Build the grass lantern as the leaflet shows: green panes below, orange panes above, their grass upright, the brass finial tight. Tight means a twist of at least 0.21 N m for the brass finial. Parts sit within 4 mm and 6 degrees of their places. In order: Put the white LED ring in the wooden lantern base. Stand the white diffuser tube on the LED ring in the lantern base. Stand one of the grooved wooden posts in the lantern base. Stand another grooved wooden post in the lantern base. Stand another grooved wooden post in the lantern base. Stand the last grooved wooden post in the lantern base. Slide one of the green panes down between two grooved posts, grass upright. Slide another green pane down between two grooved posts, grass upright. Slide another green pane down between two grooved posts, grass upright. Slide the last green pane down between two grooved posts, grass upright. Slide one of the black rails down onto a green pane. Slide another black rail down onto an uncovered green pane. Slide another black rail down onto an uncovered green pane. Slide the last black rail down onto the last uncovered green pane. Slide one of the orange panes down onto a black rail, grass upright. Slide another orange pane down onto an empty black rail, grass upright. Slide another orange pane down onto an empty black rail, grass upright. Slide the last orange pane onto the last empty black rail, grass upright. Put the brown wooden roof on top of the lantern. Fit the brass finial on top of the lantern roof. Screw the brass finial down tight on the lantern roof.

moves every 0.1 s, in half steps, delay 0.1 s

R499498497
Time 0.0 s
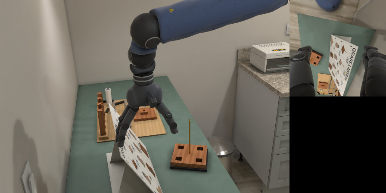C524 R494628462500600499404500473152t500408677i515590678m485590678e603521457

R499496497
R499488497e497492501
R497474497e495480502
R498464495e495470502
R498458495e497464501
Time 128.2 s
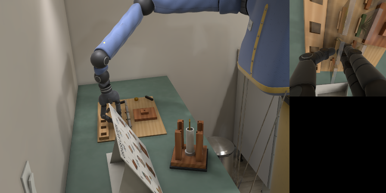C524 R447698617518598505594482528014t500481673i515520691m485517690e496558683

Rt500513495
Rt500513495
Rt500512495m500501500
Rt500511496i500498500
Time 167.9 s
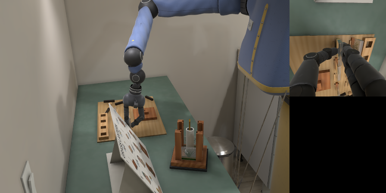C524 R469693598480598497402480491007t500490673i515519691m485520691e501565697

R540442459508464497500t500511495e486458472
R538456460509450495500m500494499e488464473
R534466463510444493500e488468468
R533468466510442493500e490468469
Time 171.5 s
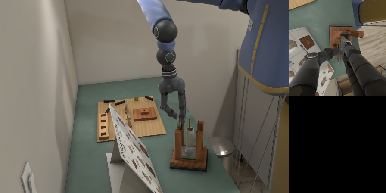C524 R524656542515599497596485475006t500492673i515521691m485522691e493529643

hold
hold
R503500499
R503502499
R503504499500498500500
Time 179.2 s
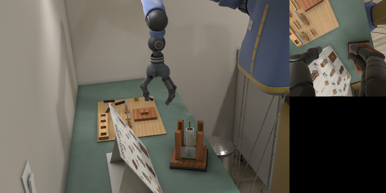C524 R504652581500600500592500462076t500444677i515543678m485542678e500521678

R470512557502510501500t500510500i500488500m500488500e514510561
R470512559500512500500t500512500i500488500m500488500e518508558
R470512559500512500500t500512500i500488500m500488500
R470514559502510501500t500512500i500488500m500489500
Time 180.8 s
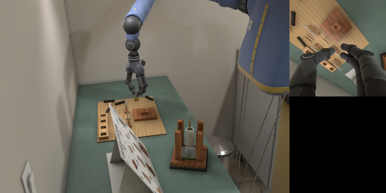C524 R475666635500600500574500433018t500479676i515519678m485519678e517531722

R470512557502510501500i500501500e517516530
R470514559502512501500e520514533
R470512559500512500500e518514528
R470512557500510500500e518514528
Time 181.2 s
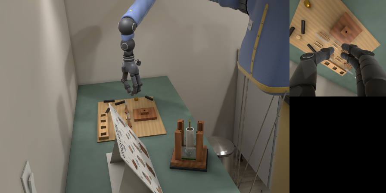C524 R468670649501600500568499427019t500478677i515520678m485520678e522534728

R470512557501510503500e514514522
R470512559501512503500e514518522
R470512559502512501500e517540530
R470516557502510501500e515546526
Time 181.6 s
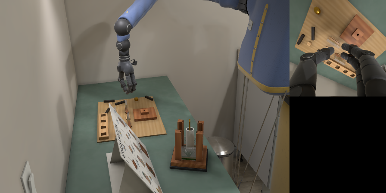C524 R460674664501600500561500421019t500478677i515520678m485520678e526538734

R472520558502510501500
R470518557501510503500
R471522555501510503500
R472524553500508500500
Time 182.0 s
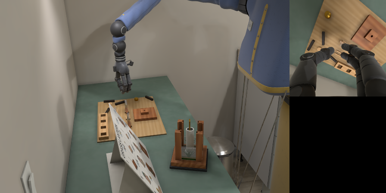C524 R453679676500600500555500417019t500478677i515520678m485520678e528544738

R473530551500506500500
R474536548501506503500e496522498
R480544539e491524491
R486548531
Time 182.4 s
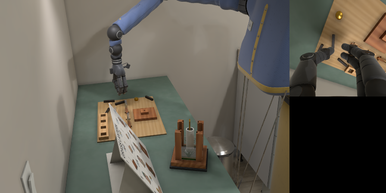C524 R447687687501600500552500415019t500478677i515520678m485520678e528548738

R495542517
R498528505
R503514499
hold
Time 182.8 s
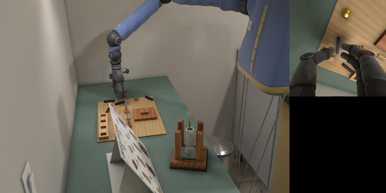C524 R446695689500600500552500415019t500478677i515520678m485520678e527552737

hold
hold
hold
R501496498
R500494500
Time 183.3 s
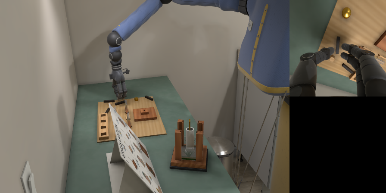C524 R446695689500600500552500415019t500478677i515520678m485520678e527552737

hold
hold
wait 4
R505506498500502500500
R507516499
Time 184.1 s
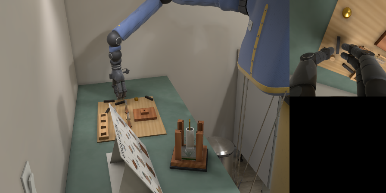C524 R446695689500600500552500415019t500478677i515520678m485520678e527553737

R507528499
R506536501
R504530500
R503516497
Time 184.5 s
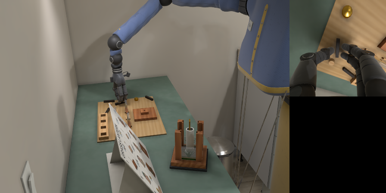C524 R447702690500600500551500414019t500478677i515520678m485520678e526557737

R503504497
hold
hold
hold
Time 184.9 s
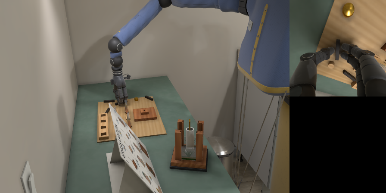C524 R447704690500600500551500414019t500478677i515520678m485520678e526557737

Rt500504500i500496500m500496500
Rt500505500i500495500m500495500
Rt500505500i500495500m500495500
Rt500505500i500495500m500495500
Rt500505500i500495500m500495500
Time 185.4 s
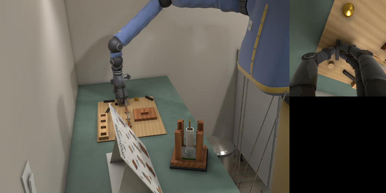C524 R447704690500600500551500414011t500483677i515516678m485516678e526557737

Rt500501500i500499500m500499500
Rt500506497i500495498m500496498
Rt500512494i500492496m500492496
Rt500515493i500489495m500489495
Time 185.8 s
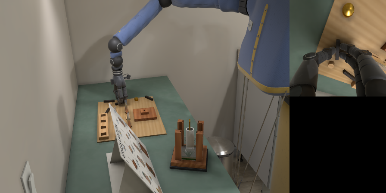C524 R447704690500600500551500414008t500484677i515515678m485515678e526557737

hold
Rt500514494i500488495m500489495
Rm500489496
hold
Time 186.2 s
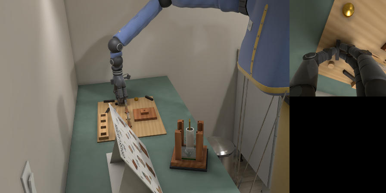C524 R447704690500600500551500414007t500485676i515514678m485514678e526557737

R503494499
R503480497
R506458492
R517432477500502500500e505468502
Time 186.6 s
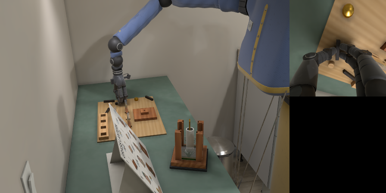C524 R447700689500600500551500414007t500485676i515514678m485514678e527555738

R529416460501504498500e506454505
R543418434499508497500
R555430415499512497500
R565446404499516497500
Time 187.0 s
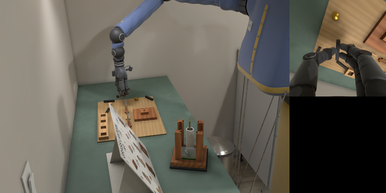C524 R454685678500600499547500412007t500485676i515514678m485514678e529547740

R568460397497518497500e490490489
R570470396495518496500e484492482
R572474392495518496500e478498475
R572478392495520496500e475504472
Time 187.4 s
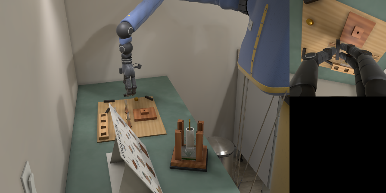C524 R469677656501600498535498406007t500485676i515514678m485514678e526544736

R572478392497520497500e471504467
R574478393497518497500e470502465
R572478392495518496500e467502457
R573480395496518494500e465504451
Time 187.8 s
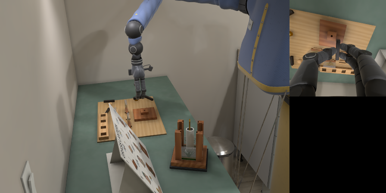C524 R485672633502600496521495402007t500485676i515514678m485514678e519544727

R571478394496518494500e462504444
R573480395495518496500e462504442
R571476394495518496500
R573478395498518495500
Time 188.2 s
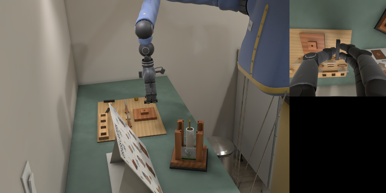C524 R500668609504600493506493400007t500485676i515514678m485514678e509544712

R573480395498518495500
R571478394495518496500e464504418
R571478394495518496500e465500417
R573478395497518497500e465504406
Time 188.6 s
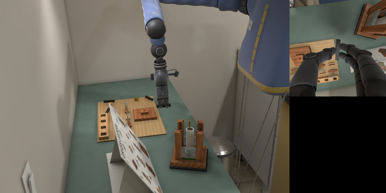C524 R516664586505599491492492401007t500485676i515514678m485514678e500544691

R571480394497516497500e468506405
R572482396498514495500e473506398
R569482399497510497500e477504398
R559490412e484508408
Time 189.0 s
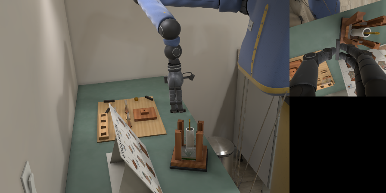C524 R531660563507599490480491402007t500485676i515514678m485514678e493544666

R548498432498502499500e490510423
R531508459
R514512482
R506510496
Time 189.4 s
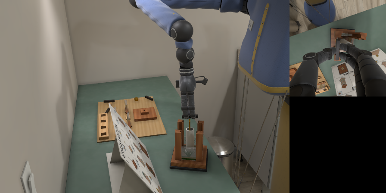C524 R540660550507599489478491403007t500485676i515514678m485514678e491546653

hold
hold
hold
hold
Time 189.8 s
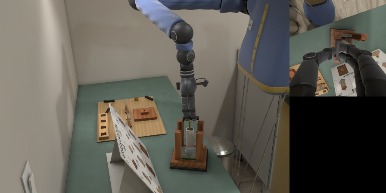C524 R540661550507599488478490403007t500485676i515514678m485514678e491547653

hold
hold
R503500499
hold
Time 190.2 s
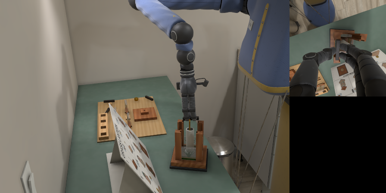C524 R540662550507599488478490403007t500485676i515514678m485514678e491547653

hold
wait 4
R502498496
R502498495
R504500495
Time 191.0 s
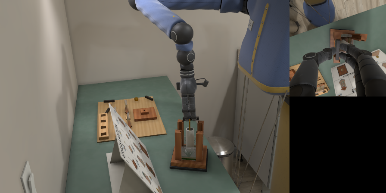C524 R540662550507599488478490403007t500485676i515514678m485514678e491547653

R503504497
R501504498
R498502499
R498502499501500503500
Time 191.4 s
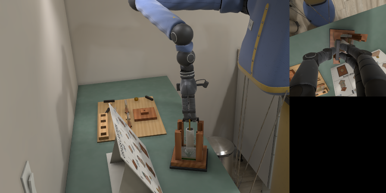C524 R540663550507599488478490403007t500485676i515514678m485514678e491548653

R503504499501500507500
R506504496502500510500
R509502495501500512500
R508500497502500510500
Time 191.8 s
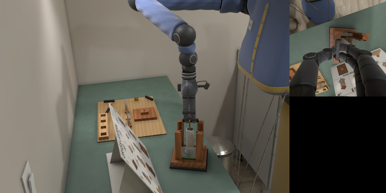C524 R540664549501599489479490403007t500485676i515514678m485514678e491547648

hold
hold
hold
hold
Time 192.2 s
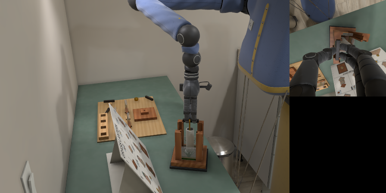C524 R540664550499600490479490403007t500485676i515514678m485514678e491546646

R503508497
R504516495502500501500
R503520497
R503522499
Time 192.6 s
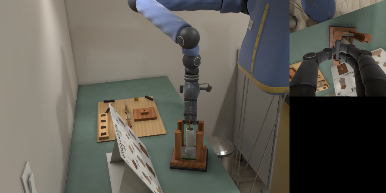C524 R540667549498600491479491403006t500485676i515514678m485514678e491549645

R503518499
R503510497
R503504497
hold
